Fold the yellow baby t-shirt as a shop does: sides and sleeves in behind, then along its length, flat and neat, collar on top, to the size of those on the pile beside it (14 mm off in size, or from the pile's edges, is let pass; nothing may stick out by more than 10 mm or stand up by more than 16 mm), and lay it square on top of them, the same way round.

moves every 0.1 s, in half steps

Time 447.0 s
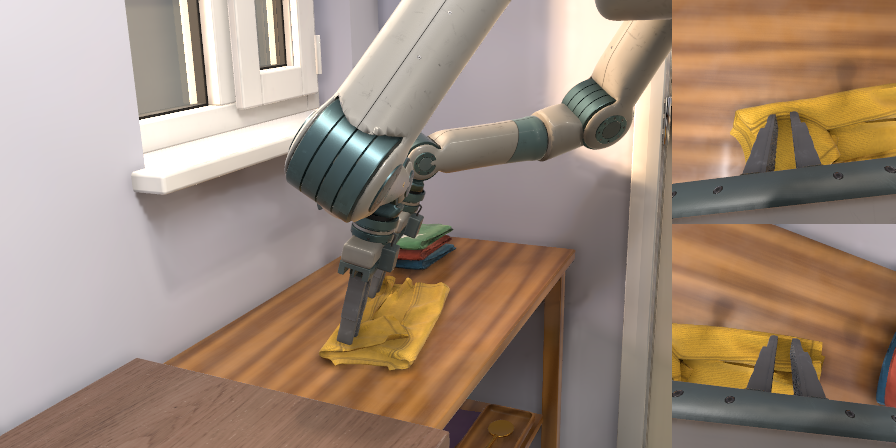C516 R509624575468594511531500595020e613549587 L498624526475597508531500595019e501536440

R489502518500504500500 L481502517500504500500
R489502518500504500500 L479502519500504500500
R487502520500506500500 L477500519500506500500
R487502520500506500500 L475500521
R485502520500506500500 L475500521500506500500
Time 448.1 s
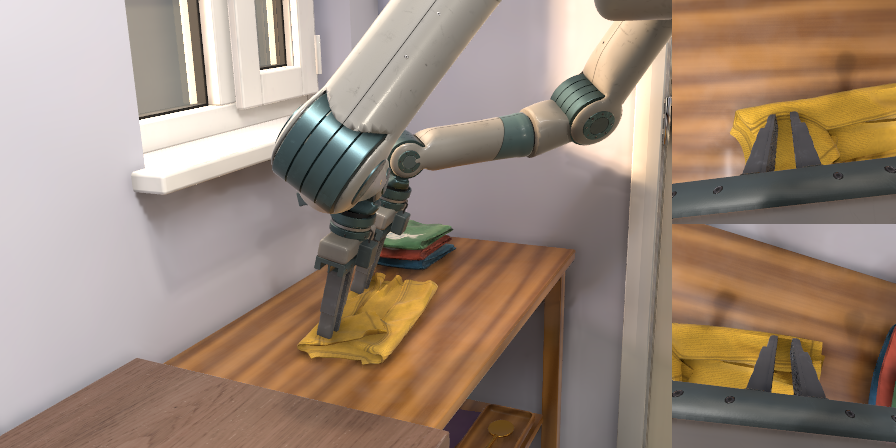C516 R504624580469594512537500593020e608547587 L490624533476597510536500593019e497535445

hold
R496502508502502502500 L492502508500502500500
R490502516502504502500 L482502515500504500500
R485500522502506500500 L473502521500506500500
R483502524500506500500 L471502523500506500500
R483502524500506500500 L471502525500506500500
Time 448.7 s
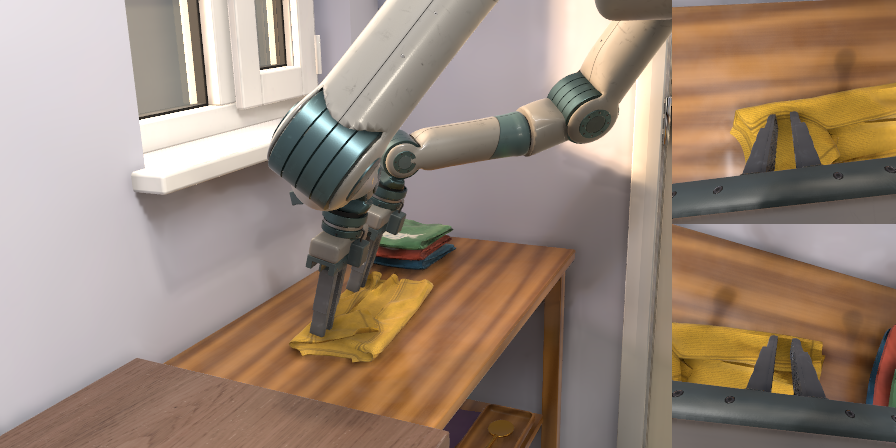C516 R502624583469594513539500592020e606546587 L487624535476597510539500592019e496534448

R481502523500506500500 L471500525500506500500
R483502524500506500500 L471500525500506502500
R481500523500506500500 L471500525500506502500
R483502524500506500500 L471502525500506502500
R483502522500506500500 L473502523500506500500
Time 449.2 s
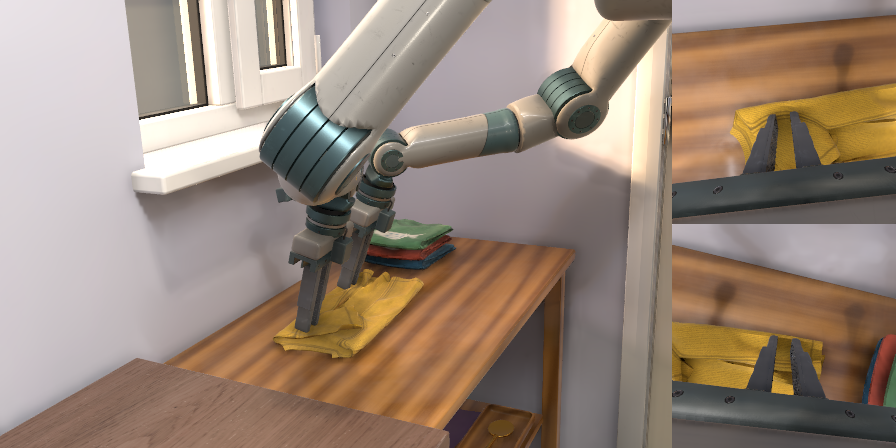C516 R498624587470594514543500590020e602544586 L481624540477597511543500590019e494533452

R485502522502506500500 L473500523500506500500e497500524
R485500522502506500500 L473500521
R485500522 L475502521500504500500
R485502520500506502500 L475502519500504502500
R485502518 L477500519500506502500
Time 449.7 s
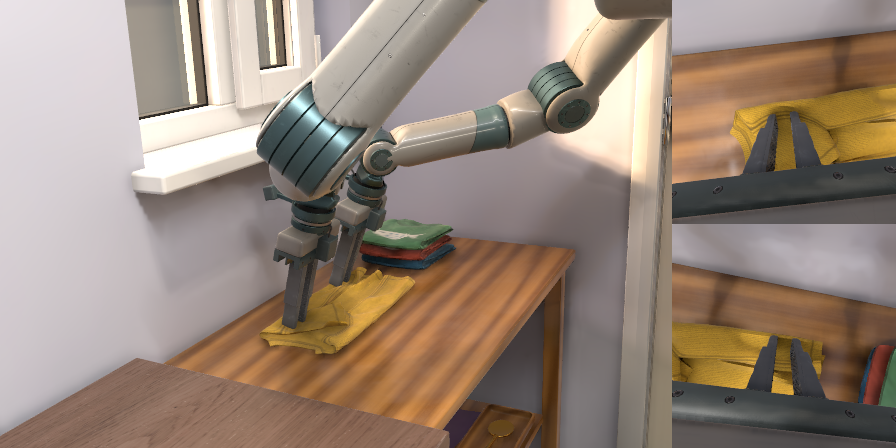C516 R495624591470594516546500589020e598541586 L475624545478597512546500589019e493533456

R488502516500504500500 L479500517
R490502516500504500500 L482502515500504500500
R492502516 L484502514
R492502514502504500500 L486502514500504500500
R494502512 L490500512
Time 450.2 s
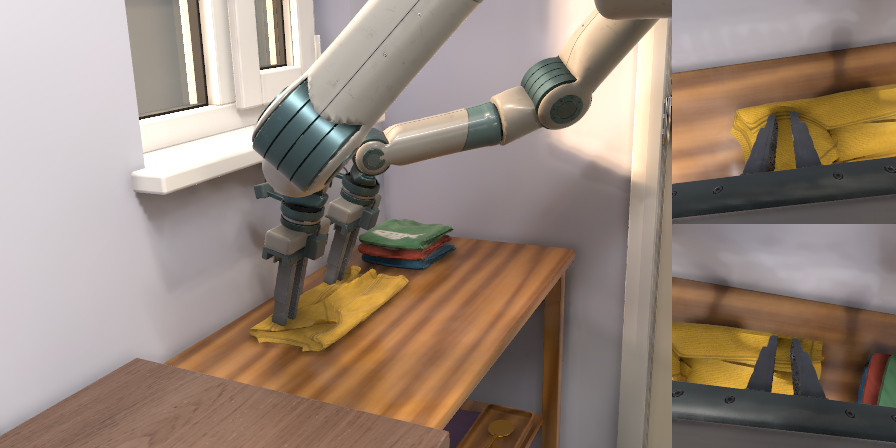C516 R492624593470594516548500588020e594539585 L472624548478597513548500588019e491532459

L494500508
hold
hold
hold
R504496502 L502496500
R504492502 L502490500
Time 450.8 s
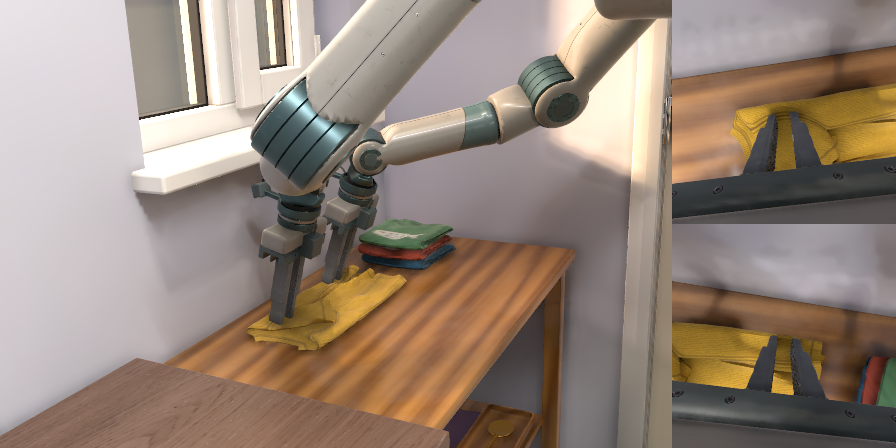C516 R491624594471594517549499587020e593538585 L470624549478597513549500587019e491532460

R504486502 L502484500
R504482502 L502478500
R502476500 L502474502
R502474500 L504472502
R504474502 L504472502
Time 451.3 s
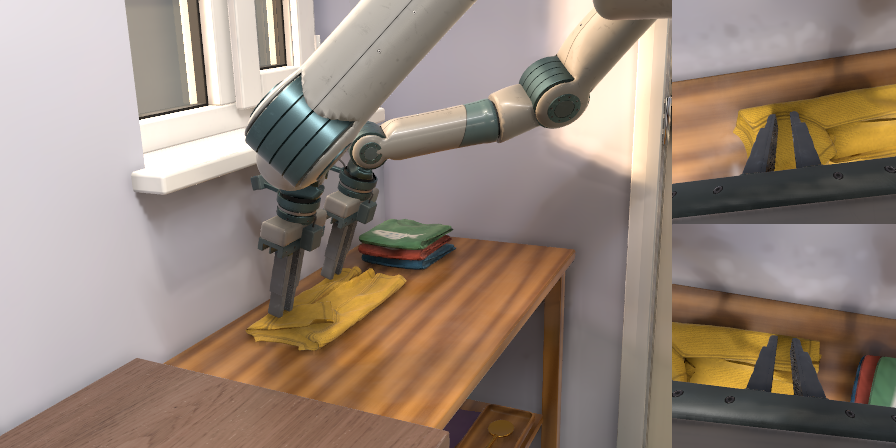C516 R491621595471594517549499587020e595539586 L470620549478597513549500587019e490530459

R504474502e502496516 L504472502
R504474504 L504472504
R504474502 L504472506
R508476502500500502500 L508474510
R512478500500500504500 L510476514500500502503
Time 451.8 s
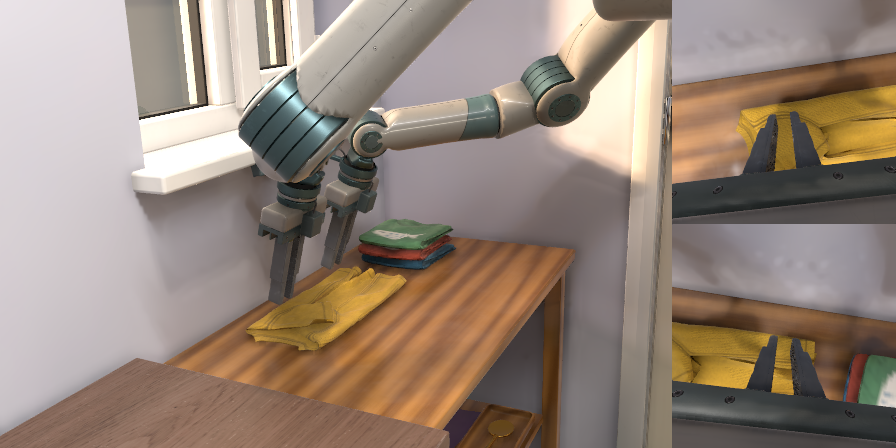C516 R491616595470594517549499587020e596539589 L471615550478597513549500587019e488529459

R524480499504500508500 L517478524
R534480495506500512503 L523478539502500504500
R548480489509500518500 L530480555502500504500
R554480488511500520500 L536480565502500506500
R560484486513500522500 L540482575504500506500e522524567
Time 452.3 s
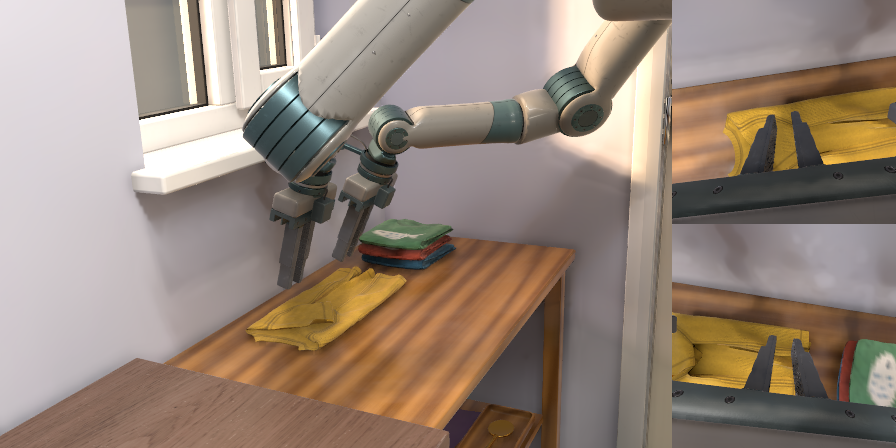C516 R498612594462590521549500587023e608545592 L475611559476596514549500587022e489531466

R562486484513500524503 L542484579504500506504
R560488484511500522500 L542488581504500506500
R554490486509500520500 L540490575502500506500
R536494489508500512500 L531494553502500504500
hold
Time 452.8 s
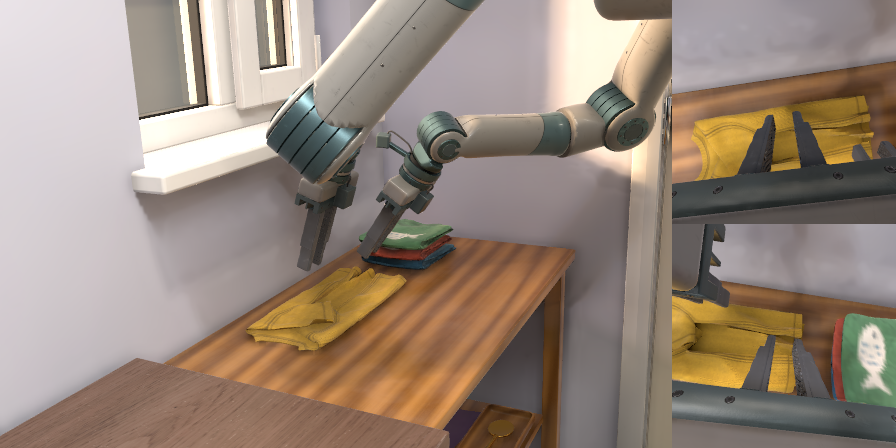C516 R510610591450582528549500587026e626552592 L483609574472595515549500587026e494535479

R506498498502500502500
hold
hold
hold
R514500496502500504500 L515498524
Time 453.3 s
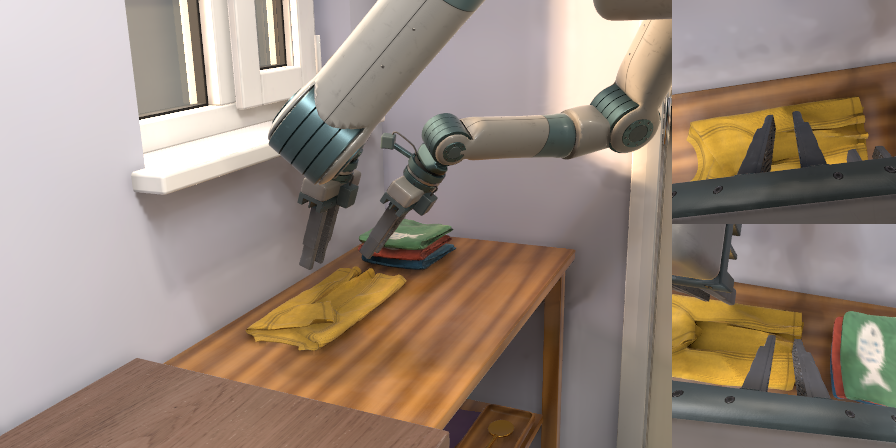C516 R510610591449581529549500587026e627553592 L483609575472595516549500587026e494535480

R524502495504500506503 L529500549502500502503
R534508491506500508500e540510499 L542504573502500504500
R534510491506500510500 L546508579e520498587
R532514491504500510500 L548510581502500504500e509482592
R528518491504500508500 L542512577e505474590
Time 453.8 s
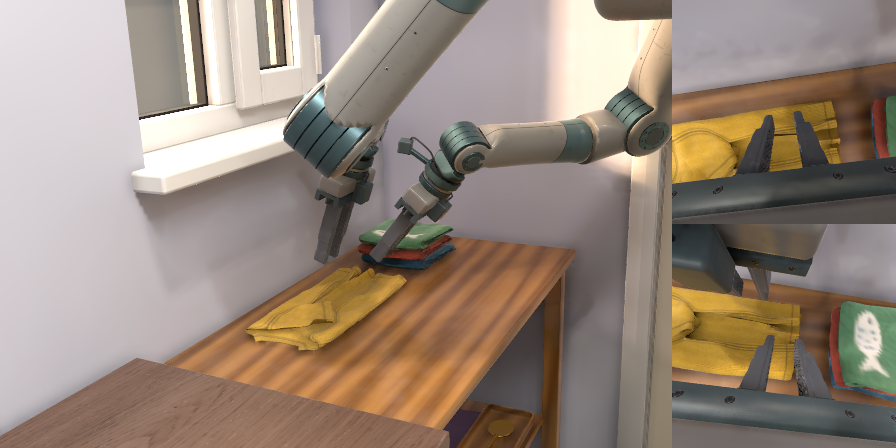C516 R515611590445577531549500587029e635555591 L490610588470594517549500587029e497535494

R520518495 L538514567e508476580
R514518496 L532516555e508480570
R508518498 L523516541e506482554
R506518498 L515516526502500502500e503484540
R502518498 L512518516e503488528
